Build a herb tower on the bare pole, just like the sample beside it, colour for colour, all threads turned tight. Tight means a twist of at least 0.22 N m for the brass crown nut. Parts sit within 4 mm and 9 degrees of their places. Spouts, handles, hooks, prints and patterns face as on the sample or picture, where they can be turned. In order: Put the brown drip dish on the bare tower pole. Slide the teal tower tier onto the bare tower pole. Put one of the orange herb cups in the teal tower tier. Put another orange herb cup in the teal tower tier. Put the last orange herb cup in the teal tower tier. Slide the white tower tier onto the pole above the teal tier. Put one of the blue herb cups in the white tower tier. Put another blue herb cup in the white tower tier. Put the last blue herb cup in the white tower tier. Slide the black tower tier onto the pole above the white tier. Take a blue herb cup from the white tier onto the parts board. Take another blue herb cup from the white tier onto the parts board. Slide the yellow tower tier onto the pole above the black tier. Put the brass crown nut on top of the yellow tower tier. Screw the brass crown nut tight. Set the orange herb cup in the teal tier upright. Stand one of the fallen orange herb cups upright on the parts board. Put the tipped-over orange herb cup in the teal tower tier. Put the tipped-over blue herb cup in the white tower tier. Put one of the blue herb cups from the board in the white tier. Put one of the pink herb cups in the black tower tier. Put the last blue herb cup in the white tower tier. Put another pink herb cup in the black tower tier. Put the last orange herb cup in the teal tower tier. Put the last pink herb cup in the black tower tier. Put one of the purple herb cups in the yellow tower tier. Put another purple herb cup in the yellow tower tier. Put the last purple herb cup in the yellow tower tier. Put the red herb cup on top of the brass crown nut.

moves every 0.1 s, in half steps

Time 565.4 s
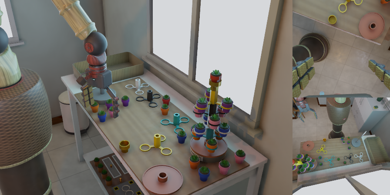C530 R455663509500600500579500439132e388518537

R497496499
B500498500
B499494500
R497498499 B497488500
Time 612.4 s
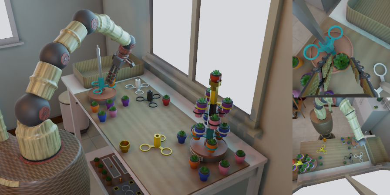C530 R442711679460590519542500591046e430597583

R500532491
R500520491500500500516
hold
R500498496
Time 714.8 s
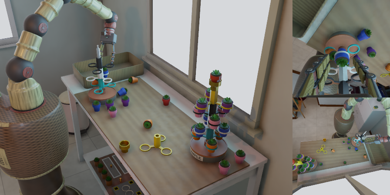C530 R431694700487587452597500475063e390580658

R493532459500500500497
R493528463
R494520474500500500500
R498508487
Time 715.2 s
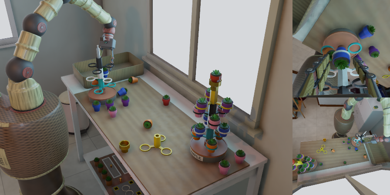C530 R430700694487587452597500475063e390579656

hold
hold
R498496496500500500485
hold
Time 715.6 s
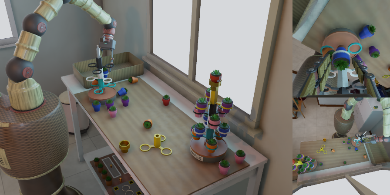C530 R430701693487586451597500475056e390580656

hold
R501498497
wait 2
R501498497500500500497
hold
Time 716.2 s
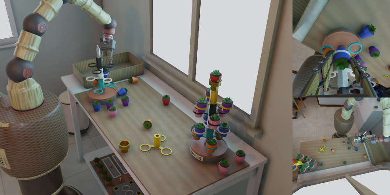C530 R430701693487586451597500475047e390580656

hold
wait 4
R497494499500498500500
R495492498500496500500
R495490498502494499500
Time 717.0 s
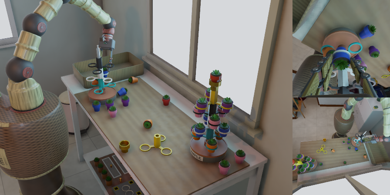C530 R429700693488586451597500476047e390579656

R496490497
R497488499496496502500
R500488500490496503500
R503488505482496504500
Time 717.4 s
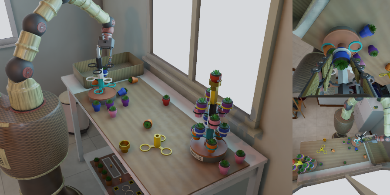C530 R429698694489584447598500479047e389580657

R504484507476498505500
R503484510472500507500
R503482510474500506500
R504480507482500504500
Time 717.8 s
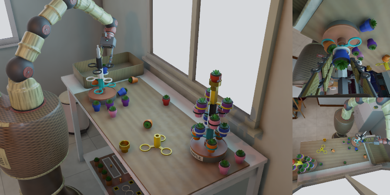C530 R429696697486573433598500480047e392589665

R502476504
R501478502
R503484505
R505490515
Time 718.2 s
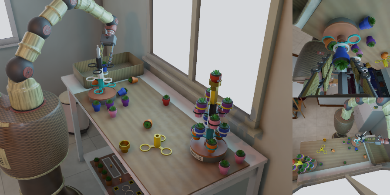C530 R430692698486572432598500480047e392590667

R507492528
R510486538
R510484538
R507486523
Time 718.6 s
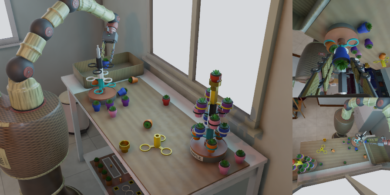C530 R431691705486572432598500480047e393595670

hold
hold
hold
hold
hold
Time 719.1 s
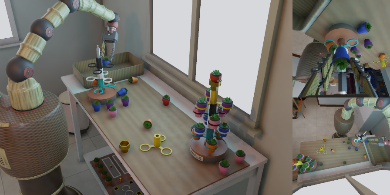C530 R432690706486572432598500480047e393596671

R510498493
R524496486502504499500
R550492480506508499500
R572490474510514497500
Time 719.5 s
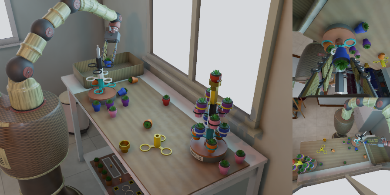C530 R437690705484573433597500477047e396596669

R590490465513518496500
R596494455515522495500
R592508437517522494500
R579528421514520493500
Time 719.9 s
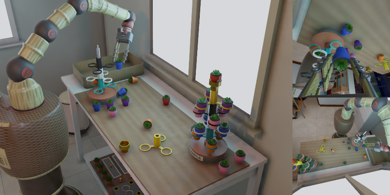C530 R455690696478580444593501463047e407595661

R563544407513516494500
R553556403510514493500
R553564414510512493500
R558572432508510494500
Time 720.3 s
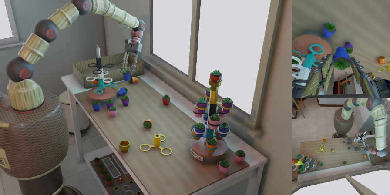C530 R467699680475584452589500454047e415593650

R564578462505508496500
R565580488
R560576504
R547570506
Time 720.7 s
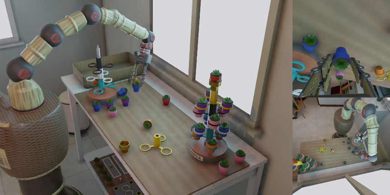C530 R482717674474586456586500450047e425607649

R528550502
R513530498
R502510499
hold
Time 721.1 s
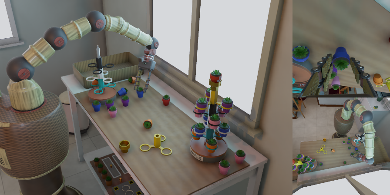C530 R486726673475586456587500450047e429615650

hold
hold
hold
R496496502
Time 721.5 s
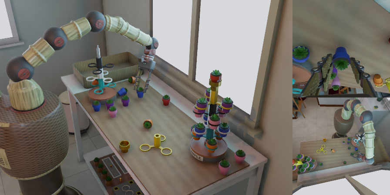C530 R486726674475586456587500450047e429615650

R495496503
hold
hold
hold
R497506499
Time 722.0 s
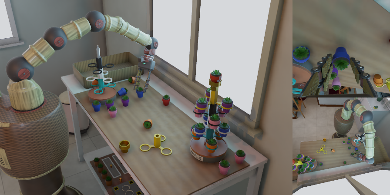C530 R486726674475586456587500450047e429615650

R497516499
R497522499
R497518499501500502518
R496510497
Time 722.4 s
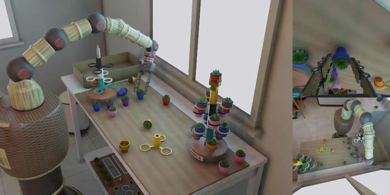C530 R486730674475586456587500450047e430618651

R496502497
hold
hold
hold
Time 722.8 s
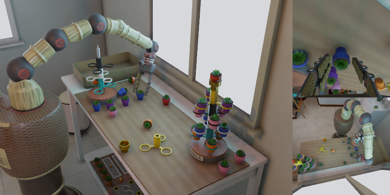C530 R486731674474586456587501450063e430619651

hold
hold
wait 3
R496482502
R495464503501502497500
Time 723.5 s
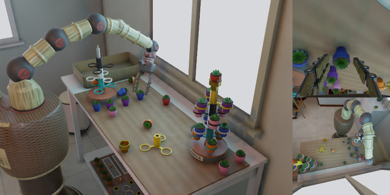C530 R486729674474586456587501450065e430618651

R491432504503508496500
R483406502503514496500
R476380501506520495500
R464372500508528494507
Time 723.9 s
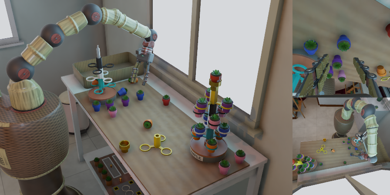C530 R483710675473588462581499441065e425605647

R457368499510534493500
R451376500510538493500
R436392507509542491500
R416414515508544489500
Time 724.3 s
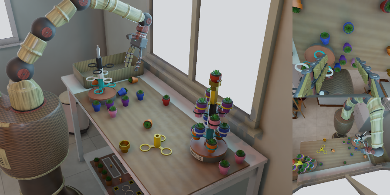C530 R472687675471593476562499421072e414584638

R392438526508540489500
R379458530506534490500
R380478528504524494500
R393492522501514497500
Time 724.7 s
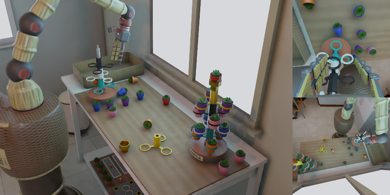C530 R448680681473595486544499410072e397568632

R421500512501506502500
R450502507501502502500
R479500502
hold
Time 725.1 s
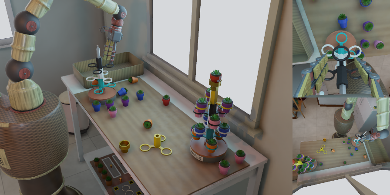C530 R439681682473595486543499410072e390564631

hold
hold
hold
hold
R500498496
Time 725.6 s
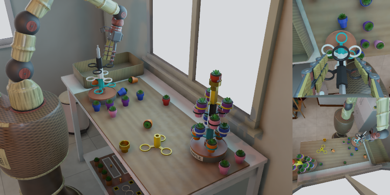C530 R440681682473595486543499410072e390564631

hold
hold
hold
R495510494
R491526491501500502500
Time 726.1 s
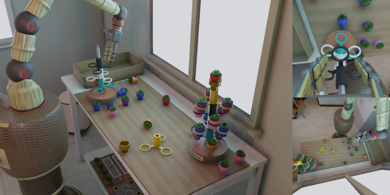C530 R440681682473595486543499410072e390564630

R488534486
R493530486
R496516487
R499504489
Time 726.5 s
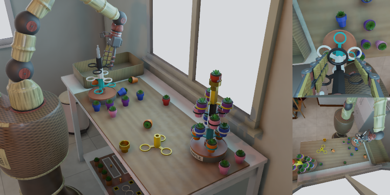C530 R438688679472595487543500410072e391565631

R500498491
R500498491
hold
hold
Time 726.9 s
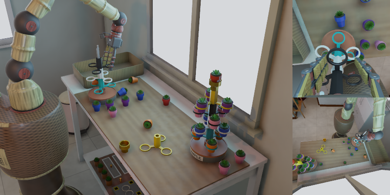C530 R439688678472595487543500410072e391565630

R499496498
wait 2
R502486499502502499500
R509474496501504497500
R522466476503512492500
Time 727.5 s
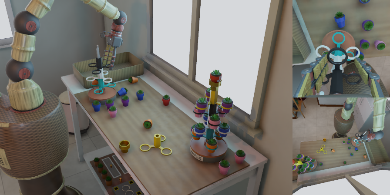C530 R440686678472595488541500409072e391564629

R536468451505520487500
R550474420507528483500
R559484398506532479482e489470441
R562496385505534478500e489474441
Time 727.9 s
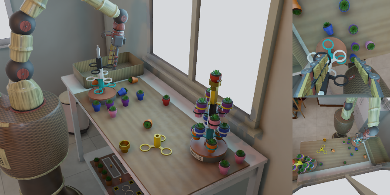C530 R449682664481598496524500403072e387559618

R562504385504534476500e487480446
R559512384501534475500e491488451
R560514386498534474500
R560518386497536475500
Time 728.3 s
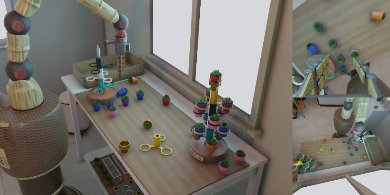C530 R462684641497600501500501400060e385555607

R557522385497536475500
R557524385494534474500
R557528385492534475500
R557532389490534476500
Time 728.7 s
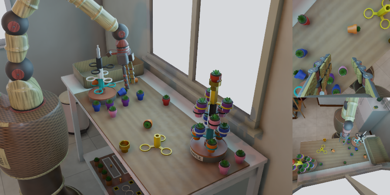C530 R474690617513599497476501403054e386555600

R557534389490534476500
R557540389489534477500
R557542389489534477500
R555548390488532479500
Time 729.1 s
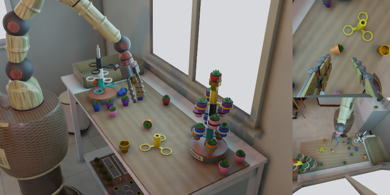C530 R487698595526596487453500412054e393560595

R554550391486532480500
R554554393486532480500e563554483
R552556397484530481500e565558482
R547556406486524485500
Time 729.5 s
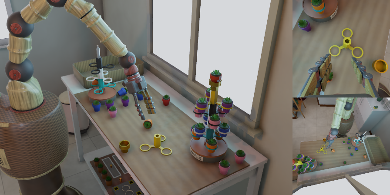C530 R498709573533590472435500424054e405569591

R541552420488518488500
R528536444492512493500
R515524466496506495500
R506510486
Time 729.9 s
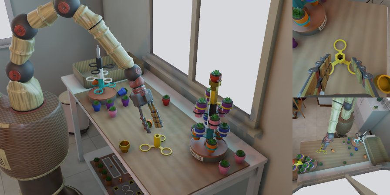C530 R505718560534587464428500431054e413579587

hold
R498496501
hold
hold
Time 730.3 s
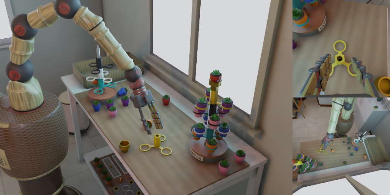C530 R505719560535587464428500431054e413579587

hold
hold
R496496502
hold
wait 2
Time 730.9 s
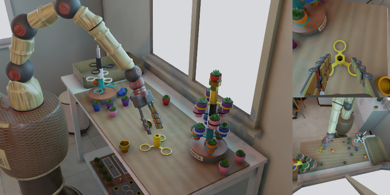C530 R505719560535587464428500431054e413579587

R504510498
R507524496
R512548492
R513560489500500500493
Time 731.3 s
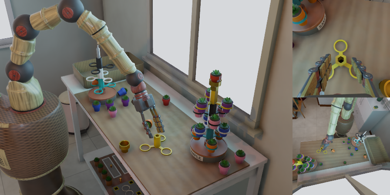C530 R507726559534587464428500431054e416583587

R510556488
R505536493
R501514497
hold
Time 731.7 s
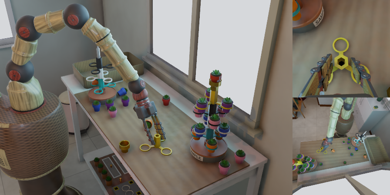C530 R509733558534587464428500431047e421590586

hold
R497496499502500499478
hold
hold
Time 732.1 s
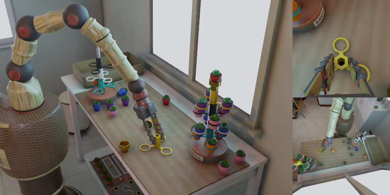C530 R509733558535587464428501431032e421590585

hold
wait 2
R497496499500500500494
hold
hold
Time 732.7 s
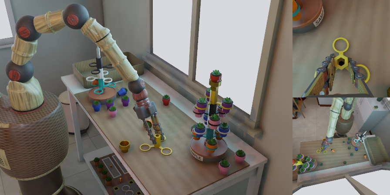C530 R509733558535587464428500431029e421590585

hold
hold
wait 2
R496482502
R495464504
